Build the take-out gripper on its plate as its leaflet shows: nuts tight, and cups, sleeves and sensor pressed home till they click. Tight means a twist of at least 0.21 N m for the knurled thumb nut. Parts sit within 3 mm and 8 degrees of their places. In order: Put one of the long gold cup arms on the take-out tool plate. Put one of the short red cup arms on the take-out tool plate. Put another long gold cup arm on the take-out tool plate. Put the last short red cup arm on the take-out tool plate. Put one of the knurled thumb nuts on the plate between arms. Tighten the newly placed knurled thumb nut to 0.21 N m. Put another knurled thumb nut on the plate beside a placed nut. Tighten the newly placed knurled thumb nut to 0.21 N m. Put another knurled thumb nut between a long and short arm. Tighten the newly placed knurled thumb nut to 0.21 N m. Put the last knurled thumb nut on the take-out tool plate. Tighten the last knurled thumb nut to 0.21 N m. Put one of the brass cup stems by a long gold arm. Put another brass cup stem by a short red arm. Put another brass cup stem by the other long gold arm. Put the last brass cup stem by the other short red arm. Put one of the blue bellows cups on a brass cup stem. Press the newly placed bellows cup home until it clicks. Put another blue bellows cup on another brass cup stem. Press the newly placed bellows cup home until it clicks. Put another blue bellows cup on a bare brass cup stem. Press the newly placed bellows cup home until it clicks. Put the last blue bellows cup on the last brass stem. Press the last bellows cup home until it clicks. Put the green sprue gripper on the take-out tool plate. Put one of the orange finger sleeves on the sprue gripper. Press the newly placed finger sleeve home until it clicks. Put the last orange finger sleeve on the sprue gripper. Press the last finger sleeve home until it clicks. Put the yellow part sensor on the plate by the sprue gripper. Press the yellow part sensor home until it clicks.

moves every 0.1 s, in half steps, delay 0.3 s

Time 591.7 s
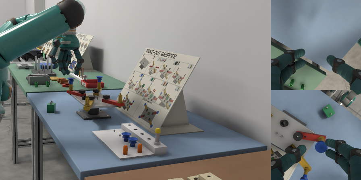C511 R440554596507600496414508550037t500473646i512526647m488526647e449498525 L413555666500600500443500418041t500530645i512471646m488471646e347514698

R570516413e507524413
R567518412501500502500e501522415
R563520411e495524417
R563520411501500502500e490522419
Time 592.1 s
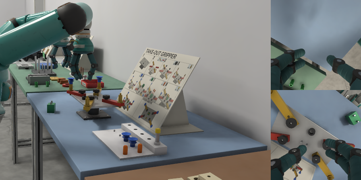C511 R455556579506600497414506550036t500473646i512526647m488526647e453502506 L413555666500600500443500418041t500530645i512471646m488471646e347514698

R560522410501500502500
R558522409
R555526407501500502500
R553524406
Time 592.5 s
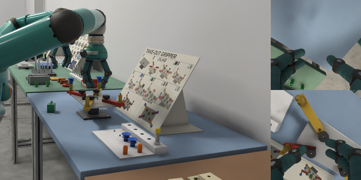C511 R469560559504600498413504550036t500473646i512526647m488526647e453507488 L413555666500600500443500418041t500530645i512471646m488471646e347514698

R553526406501500502500e474516441
R550528405
R546528404501500502500
R544530405
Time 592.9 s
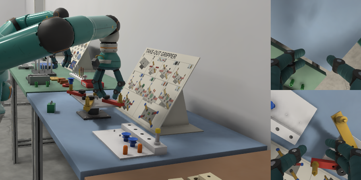C511 R483566537502600499413502550036t500473646i512526647m488526647e447514470 L413555666500600500443500418041t500530645i512471646m488471646e347514698

R541532408
R535534415500502500500
R524532433e484506478
R516528453500500500500
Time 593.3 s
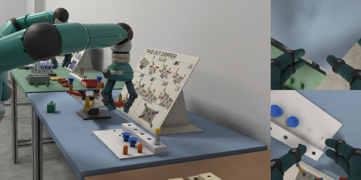C511 R491572519501600500413501550036t500473646i512526647m488526647e444517463 L413555666500600500443500418041t500530645i512471646m488471646e347514698

R507516477
hold
R500500500
hold
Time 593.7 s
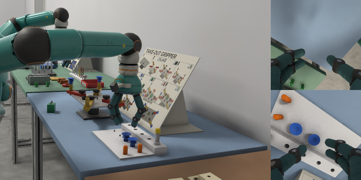C511 R497578505500600500413500550036t500473646i512526647m488526647e440519457 L413555666500600500443500418041t500530645i512471646m488471646e347514698

R500502500
R501516502
R501530502
R501532502
R500526500
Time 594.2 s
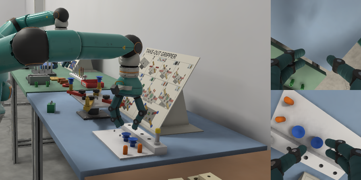C511 R497579503500600500413500550036t500473646i512526647m488526647e440520457 L413555666500600500443500418041t500530645i512471646m488471646e347514698

R500522500
R500516500
R500510500
hold
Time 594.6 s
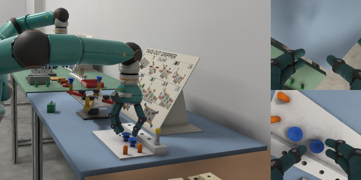C511 R497585504500600500413500550036t500473646i512526647m488526647e440521457 L413555666500600500443500418041t500530645i512471646m488471646e347514698

hold
Rt500505500i500495500m500496500
Rt500513500i500487500m500488500
Rm500488500
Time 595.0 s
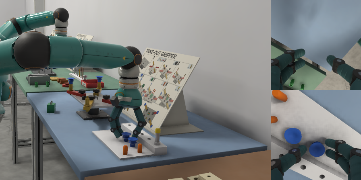C511 R497587504500600500413500550036t500473646i512526647m488526647e440522457 L413555666500600500443500418041t500530645i512471646m488471646e347514698

Rt500506500i500494500m500489500
Rt500502499i500498499m500499499
Rt500506497i500496498m500497498
Rm500498498
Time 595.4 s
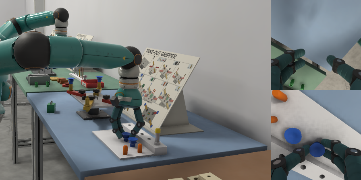C511 R497587504500600500413500550020t500482647i512518648m488519647e440522457 L413555666500600500443500418041t500530645i512471646m488471646e347514698

Rt500507498i500495499m500496499
hold
hold
R500486500
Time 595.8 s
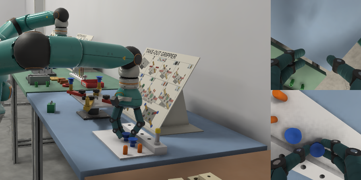C511 R497587504500600500413500550019t500483646i512517647m488519647e440522457 L413555666500600500443500418041t500530645i512471646m488471646e347514698

R498470501
R494452506
R485440513
R468428530
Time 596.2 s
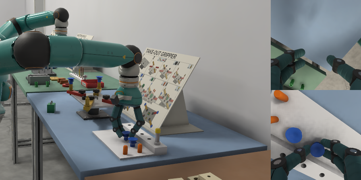C511 R497584504500600500413500550018t500483646i512517647m488519647e440521457 L413555666500600500443500418041t500530645i512471646m488471646e347514698

R450426546
R438436561e497470509
R432446567
R427456571
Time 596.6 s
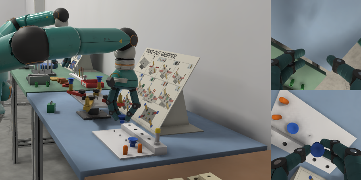C511 R493572508501600500413500550017t500483646i512517647m488518647e439518457 L413555666500600500443500418041t500530645i512471646m488471646e347514698

R425466572
R427474571
R430482568
R444494553
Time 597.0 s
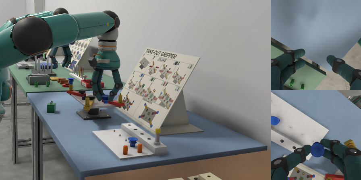C511 R478561523501600500413501550017t500483646i512517647m488518647e439513459 L413555666500600500443500418041t500530645i512471646m488471646e347514698

R460502539e508488518
R479504520
R494502506
hold
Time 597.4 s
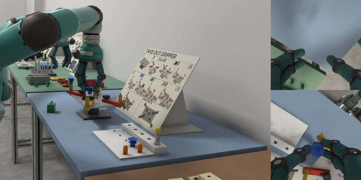C511 R464558535501600500413501550017t500484646i512517647m488518647e442510465 L413555666500600500443500418041t500530645i512471646m488471646e347514698

hold
R502502499503500501500
R502502499504500501500
R502504499504500501500
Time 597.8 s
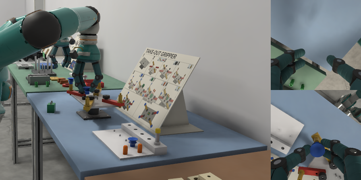C511 R463559537500600500413500550018t500483646i512517648m488519647e443509466 L413555666500600500443500418041t500530645i512471646m488471646e347514698

R500508500i500494497m500495498
R501510502
R500508500
R500508500
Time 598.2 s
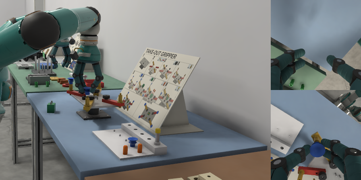C511 R463560537500600502413499550019t500483646i512517648m488519647e442510465 L413555666500600500443500418041t500530645i512471646m488471646e347514698

R500508500
R500508500
hold
hold
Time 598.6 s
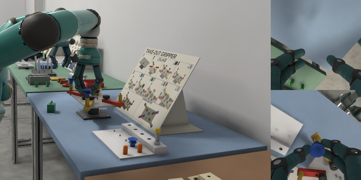C511 R463561537500600502413499550019t500482646i512517647m488519647e442510465 L413555666500600500443500418041t500530645i512471646m488471646e347514698

hold
Rt500503499i500497499m500498499
Rt500501500i500499500m500499500
Rt500498500i500502500m500501500
Rt500497500i500503500m500503500
Rt500496500i500504500m500504500
Rt500492500i500507500m500508500
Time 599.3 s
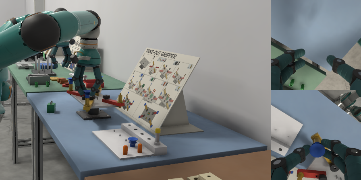C511 R463562537500600502413499550020t500482646i512518647m488519647e442511465 L413555666500600500443500418041t500530645i512471646m488471646e347514698

Rt500494499m500505500
Ri500504500m500502500
hold
hold
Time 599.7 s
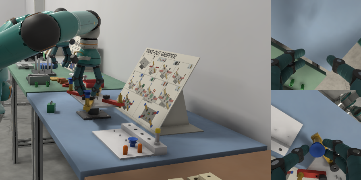C511 R463562537500600502413499550028t500477646i512522647m488523647e442511465 L413555666500600500443500418041t500530645i512471646m488471646e347514698

R500496500t500498500i500501500m500501500
R500486500
R500478500499500496500t500499500
R500478500496500493500
R491482505490500491500
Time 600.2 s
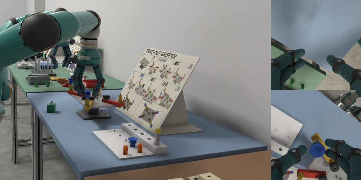C511 R463562537500600502413499550036t500473645i512526647m488526647e442511465 L413555666500600500443500418041t500530645i512471646m488471646e347514698

R477490514490500491500
R467498522493500492500
R465504522
R474508517
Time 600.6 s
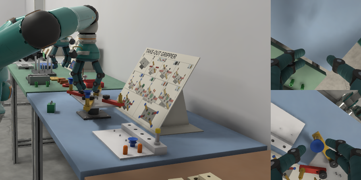C511 R462557538505600498414506550038t500472645i512526647m488527647e443508467 L413555666500600500443500418041t500530645i512471646m488471646e347514698

R486512509
R496514501
R499514498
R499518498
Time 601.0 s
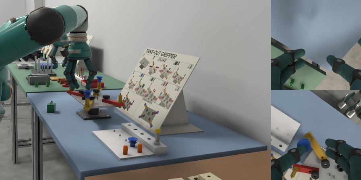C511 R456558541508600496414509550038t500472645i512526647m488527647e444507470 L413555666500600500443500418041t500530645i512471646m488471646e347514698

R499522498499500503500e499502498
R499524498t500500501
hold
hold
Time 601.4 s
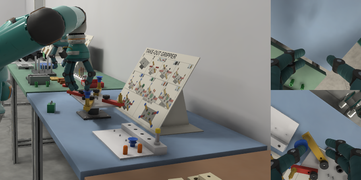C511 R455559542510599496414510550038t500472645i512526647m488527647e444507470 L412555666500600500443500418041t500530645i512471646m488471646e347514698

R501522496
Rt500501502
R501512496
R499494496
R504478492
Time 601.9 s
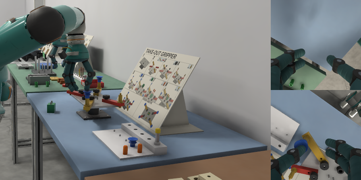C511 R455559542511599495414512550038t500472644i512526647m488527647e444506471 L412555666500600500443500418041t500530645i512471646m488471646e347514698

R513462487
R525464473t500501500m500499500
R543480454501502504500
R561502437501504504500t500500499
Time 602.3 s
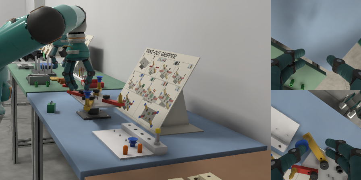C511 R456556541508600495414510550037t500472646i512526647m488527647e443506470 L413555666500600500443500418041t500530645i512471646m488471646e347514698

R571518428503504503500t500500499e474518454
R572530425503504501500
R572534425503504501500
R570540426501504504500
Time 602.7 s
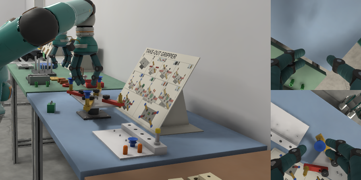C511 R464553532506600496414507551036t500473646i512526647m488526647e441508464 L413555666500600500443500418041t500530645i512471646m488471646e347514698

R571544428501506504500
R569548430501506502500
R567550431503504501500
R564550432503504501500
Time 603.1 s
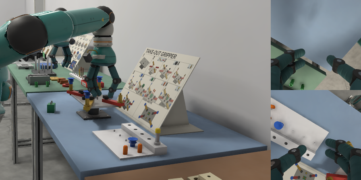C511 R479560516503600498416504554036t500473645i512526647m488526647e437513456 L413555666500600500443500418041t500530645i512471646m488471646e347514698

R561550435e504512499
R552548447500502500500
R538540462500502500500
R522528478
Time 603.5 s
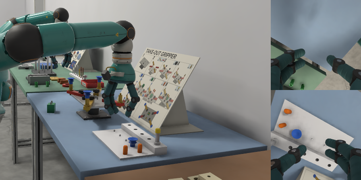C511 R495572500500600500418500557036t500473645i512526647m488526647e437518454 L413555666500600500443500418041t500530645i512471646m488471646e347514698

R509512490
hold
hold
R501514502
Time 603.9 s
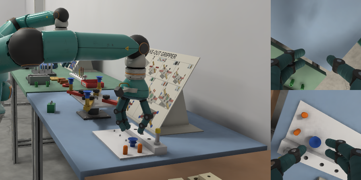C511 R502579493500600500418500558036t500473645i512526647m488526647e438520455 L413555666500600500443500418041t500530645i512471646m488471646e347514698

R501528502
R500532500
R500526500
R500522500
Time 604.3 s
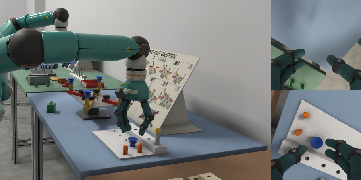C511 R502580492500600500418500558036t500473645i512526647m488526647e438520455 L413555666500600500443500418041t500530645i512471646m488471646e347514698

R500518500
hold
hold
hold
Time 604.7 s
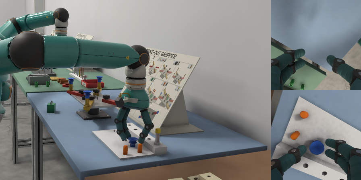C511 R502586492500600500418500558036t500473645i512526647m488526647e439522455 L413555666500600500443500418041t500530645i512471646m488471646e347514698

Rt500508500i500491500m500491500
Rt500512500i500487500m500487500
Rt500512500i500487500m500488500
Rt500503499i500497499m500497499
Rt500503498i500498498m500498498
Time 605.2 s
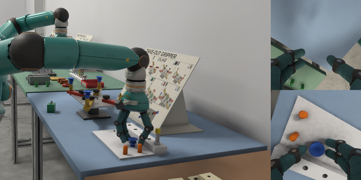C511 R502587492500600500418500558034t500474645i512525647m488524647e439522455 L413555666500600500443500418041t500530645i512471646m488471646e347514698

hold
Rt500507498i500494498m500494498
Ri500494499m500494499
hold
